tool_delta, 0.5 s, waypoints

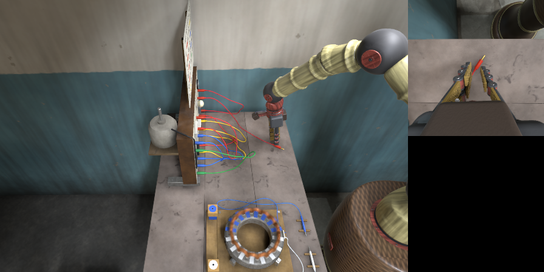R 299 934 849, 18 98 1, 3 0 -100, 23. Base. Camera 984, -2 73 69, 100 3 0

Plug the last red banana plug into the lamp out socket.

R501498508487500569500 B500500500
